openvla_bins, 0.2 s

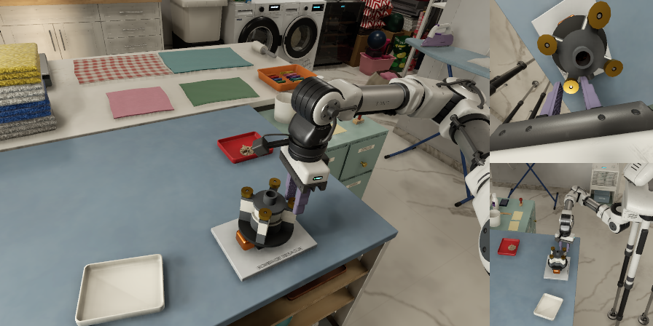R 102 78 649, -7 80 60, -29 -59 76, 33. Base. Camera 582, 7 -80 -60

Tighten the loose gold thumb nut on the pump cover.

128 128 128 133 64 80 76 128 128 128
